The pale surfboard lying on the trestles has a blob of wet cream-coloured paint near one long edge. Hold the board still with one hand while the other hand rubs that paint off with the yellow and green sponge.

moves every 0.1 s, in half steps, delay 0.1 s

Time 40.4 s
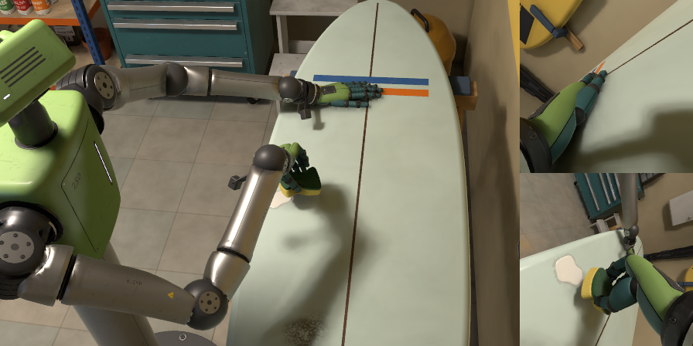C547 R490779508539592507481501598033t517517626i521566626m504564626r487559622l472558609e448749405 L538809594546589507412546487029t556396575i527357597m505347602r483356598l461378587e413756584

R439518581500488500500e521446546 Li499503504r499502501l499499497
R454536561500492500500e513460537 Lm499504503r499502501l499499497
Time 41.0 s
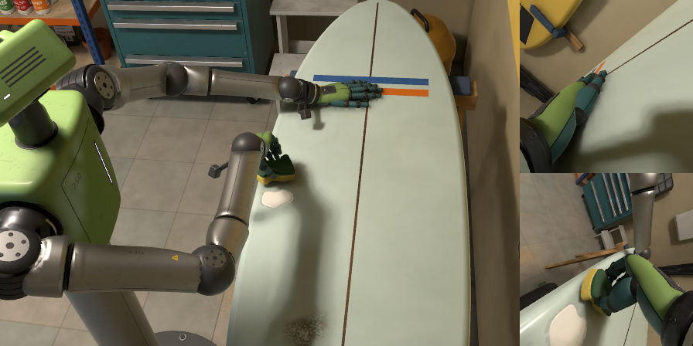C547 R476789526538592510473501596033t517517626i521566626m504564626r487559622l472558609e451739416 L538810594546589507412546487029t555396574i527356597m504347601r482355597l460378585e413756584

Lm499505506r500503501
Lr500502501
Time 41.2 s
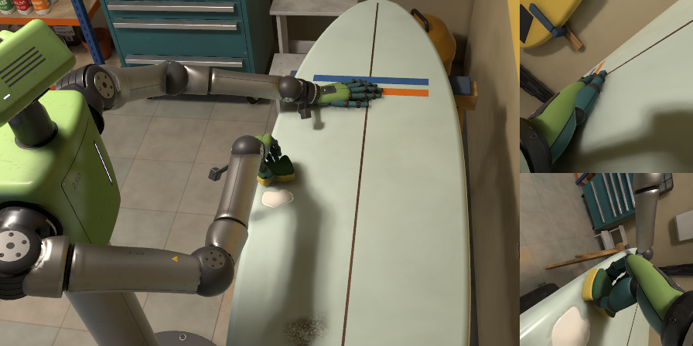C547 R475790526538592511473500596034t516516626i521566626m504564626r487560622l472558609e451740416 L538810594545589506412546487030t555396574i527356596m504346601r482355596l460377583e413755585

hold
Li500503504r500501502
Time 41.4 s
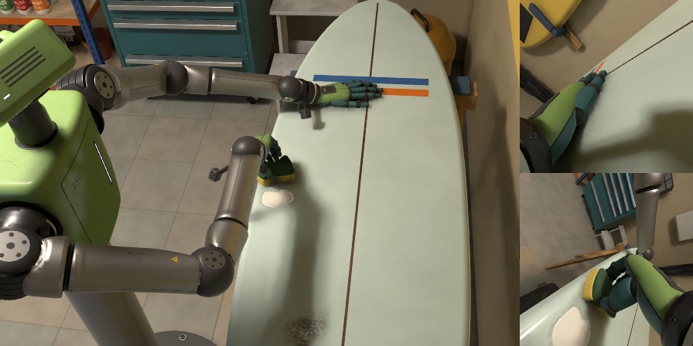C547 R475790526538592511473500596034t516516626i521566626m504564626r487560622l472558609e451740416 L538810594545589506412545487030t555396574i527356596m504346601r482356595l460377585e413755585

R500506493
R497506485 Li500503503r500501503
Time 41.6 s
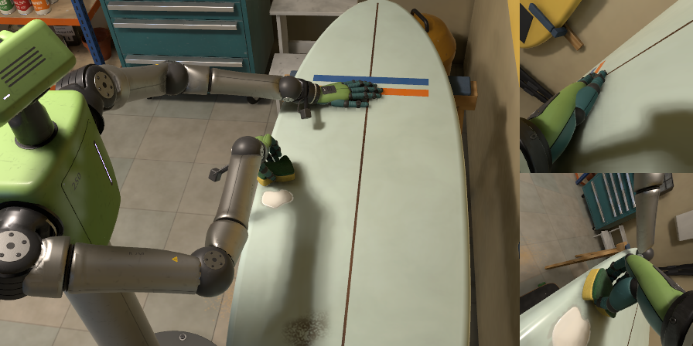C547 R475791526538592511473500596034t516516626i521566626m504564626r487560622l472558609e451741416 L538810594545589506412545487030t555396574i527356596m504346601r482356595l460377585e413755585

R494506480r501498499 Ll501500500
R493506476 Li500502502
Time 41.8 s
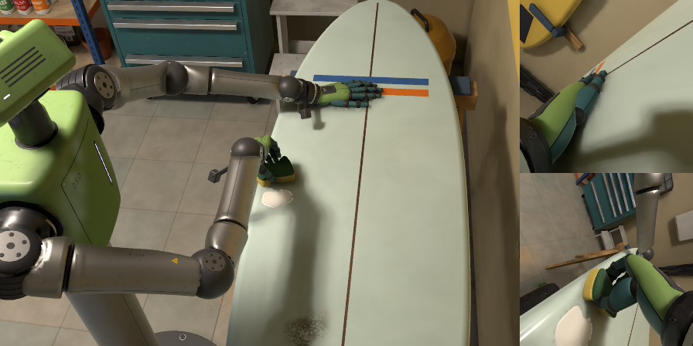C547 R475791525538592511473500596034t515516626i521566626m504564626r487560622l472558609e451741414 L538810594545589506412546487030t555396574i527356596m504346601r482356596l460377585e413755584

R495506474 Li500504504r501504505
R497506473r500498499 Lr501502503
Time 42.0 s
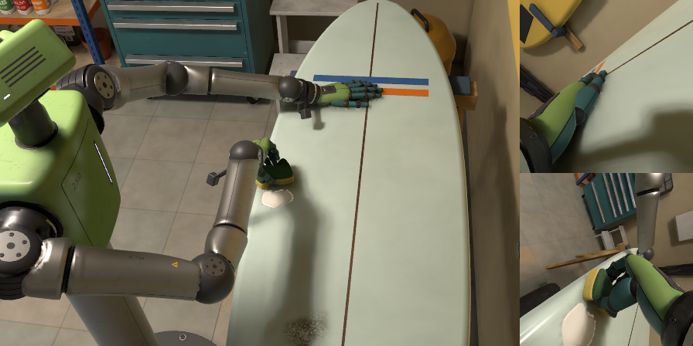C547 R474791523538592511473500596034t515516625i521566626m504564626r487561622l472558609e451741412 L538810594545589506412546487030t555396574i527356596m504346601r482355596l460377585e413756584

R498506475 Lr501502503
R499506477r500498499 Lm499505506r500502503l499500500
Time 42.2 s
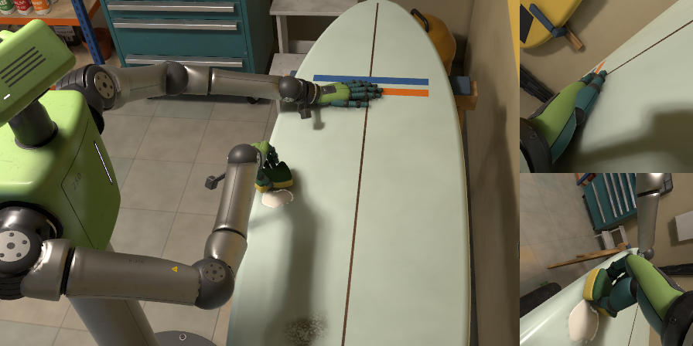C547 R473791519538592511473500596034t515517625i521566626m504564626r487561622l472558609e451742408 L538810594545589506412546487030t555396574i527356596m504346602r482355597l461377585e413756584

R498506475r501498499
R498508475
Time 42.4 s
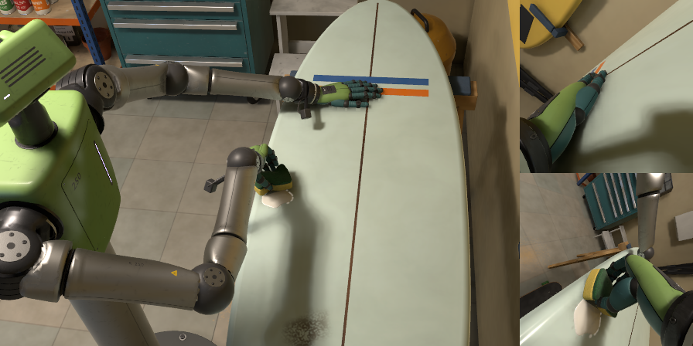C547 R473791518538592511473500596034t515517625i521566626m504565626r487562622l472558609e451742407 L538810594545589506412546487030t555396574i527356596m504346602r482355597l461377585e413756584

R500506474r501499499 Lm499505505
R501506476 Lt500500501m499504505
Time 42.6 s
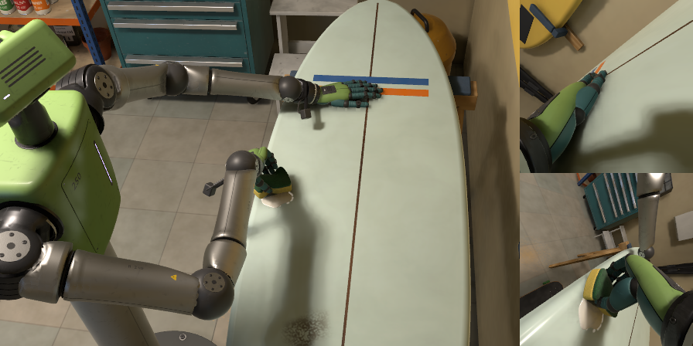C547 R472791515538592511473500596034t515517625i521566626m504565626r487562622l472558609e451742404 L538810594545589506412546487030t555396574i527357596m504346602r482355597l460377585e413756584

R502506474 Li499504504m499505505
R502506474r500499500 Lm499504505
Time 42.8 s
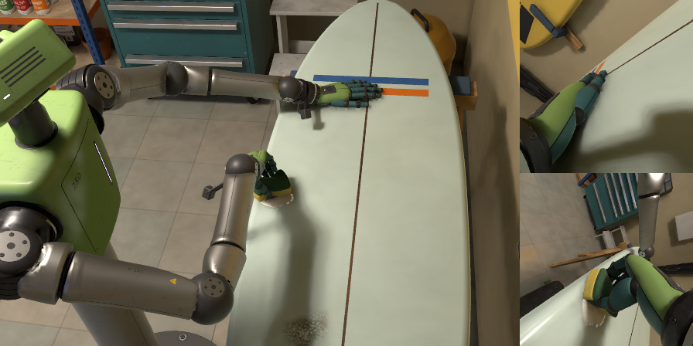C547 R472791513538592511473500596034t515517625i521566626m504565626r488563622l472558609e451742402 L538810594545589506412546487030t556396574i527357596m504346602r482355597l460377585e413756584

R505506475 Lt501501501i500504505
R508508476 Lt500501501i500505505m500504504r501502502
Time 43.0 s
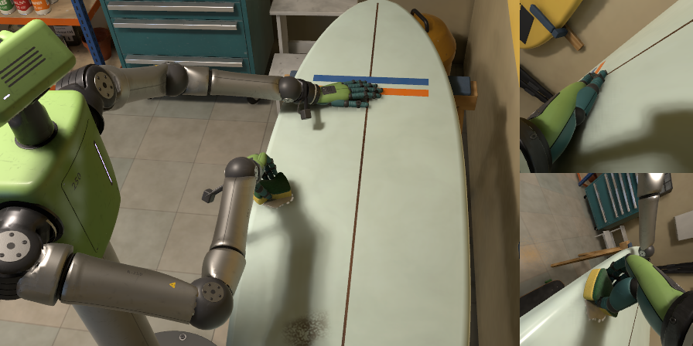C547 R472791510538592511473500596034t515517625i521566626m504565626r488564622l472558609e451742399 L538810594546589507412546487029t556396574i526357596m504346602r482355597l460377585e413756584

R508508473 Li500504505m500505505
R508506473i500495499 Lm500506506
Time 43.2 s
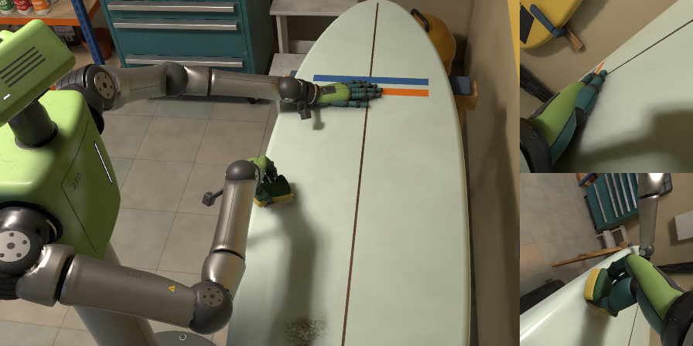C547 R473791508538592511473500596034t515517625i521566626m504565626r487564622l472558609e450742397 L538810594546589507412546487029t556396574i527357597m504346602r482355597l460377585e413756584

R509506475 Lm499504504
R511506476 Lt499500500
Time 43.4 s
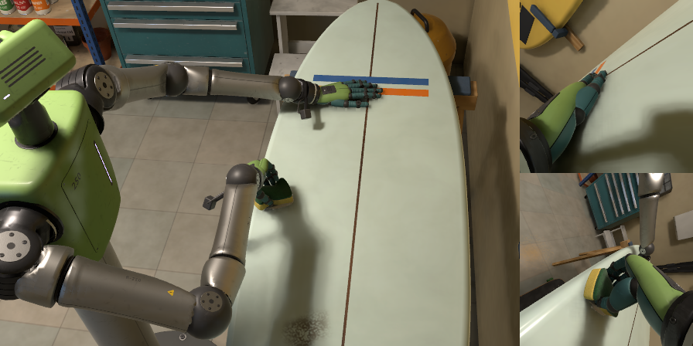C547 R473791505538592511473500596034t515517625i521566626m504565626r487564622l472558609e450742394 L538809594546589507412546487029t555396575i527357597m505347603r483356598l460377585e413756584

R511506476 Lm499504503
R509506475 Lm499504503
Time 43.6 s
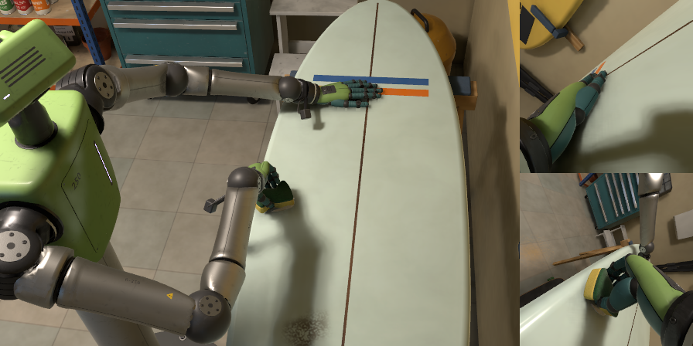C547 R474791503538592511473500596034t515517625i521566626m504565626r487565622l472558609e450742393 L538809594546589507412546487029t555396575i527357597m505347603r483356598l460377585e413756584

R508506480 Lm499504502
R505506489 Li499503503m499503501
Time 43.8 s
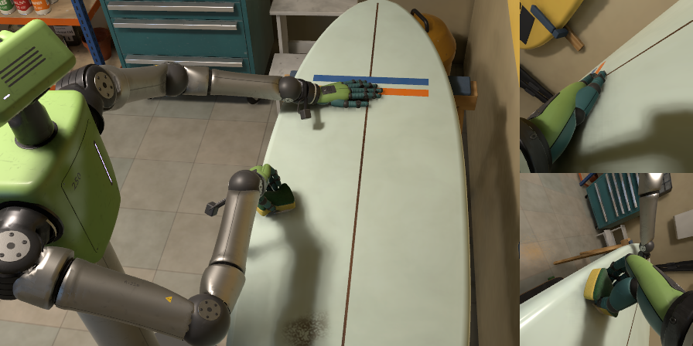C547 R474791501538592511473500596034t515517625i521566626m504565626r487565622l472558609e449742390 L538809594546589507412546487029t554396574i527357597m505347603r483356598l460377585e413756584

Lm499502500
Lm499504502
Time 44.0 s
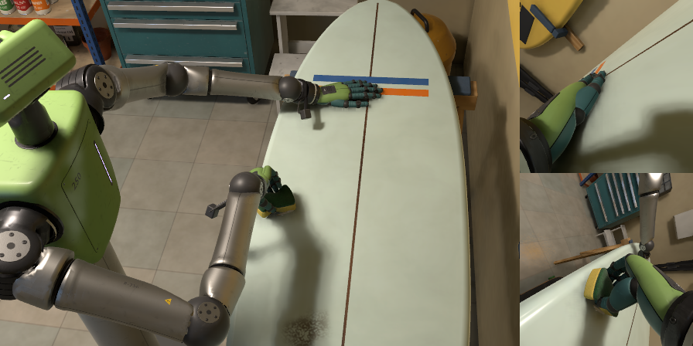C547 R475792500538592511473500596034t515517625i521566626m504565626r487565622l472558609e449742390 L538810594546589506412546487029t554396574i527356597m504347601r482355597l460377585e413756584

hold
Lt500500501m499503503
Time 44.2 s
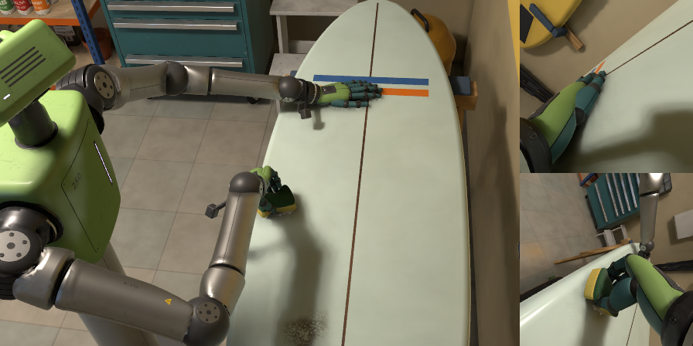C547 R475792500538592511473500596034t515517625i521566626m504565626r487565622l472558609e449742390 L538810594545589506412546487029t553396574i527356596m504347600r482355597l460377585e413756584

Lt499500501m500502502
R502494499 Lt497499501m500503504
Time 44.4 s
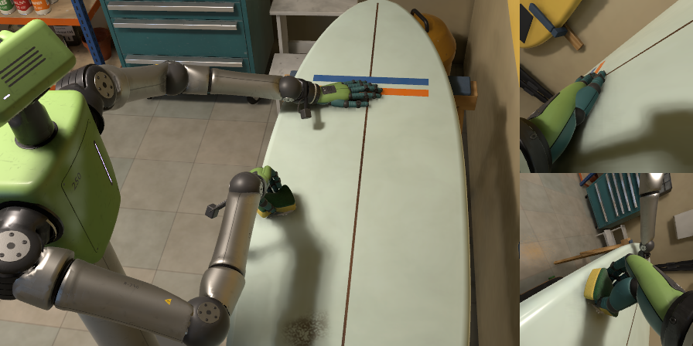C547 R475792500538592511473500596034t515517625i521566626m504565626r487565622l472558609e449742390 L538810594545589506412546487029t554396574i527356596m504347600r482355597l460377585e413755584

R503482498 Lt498500501i500504505l501500500
R511476483
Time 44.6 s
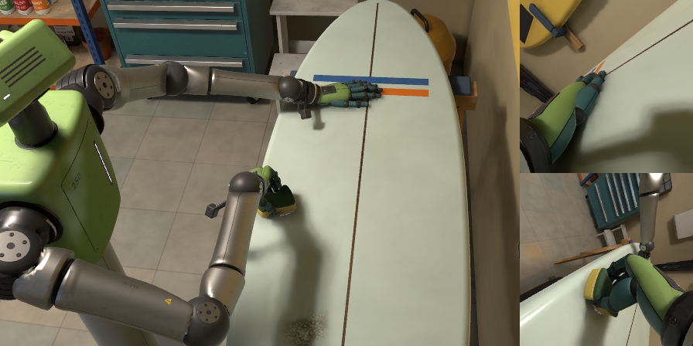C547 R475791500538592511473500596034t515517625i521566626m504565626r487564622l472558609e449741390 L538810594545589506412546487029t554395574i526356596m504347600r482355597l460377585e413756584

R518476459 Li500505505m500503505r501502503
R522484440 Lt498500501i500504504m500504505
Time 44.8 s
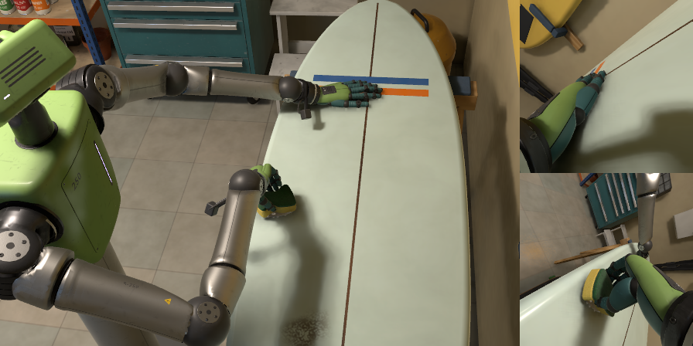C547 R476788497538592510473500596034t516516625i521566626m504565626r487564622l472558609e450739386 L538810594545589507412546487029t553395574i527356596m504347600r482355597l460377585e413756584

R527498429 Lt497500501m501505506r501503503
R526510437 Lt499500501i500504505m501504505r500502502
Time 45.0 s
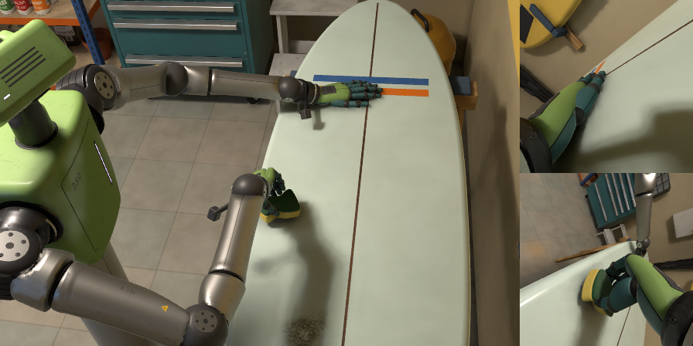C547 R478786491538592510473500596034t516516625i521566626m504565626r487564622l472558609e449739382 L538810594545589507412546487029t553395574i527356596m504347601r482355597l461377585e413756584

R518522459 Lt499500501
R510526479 Li500505505m500504505r500502503
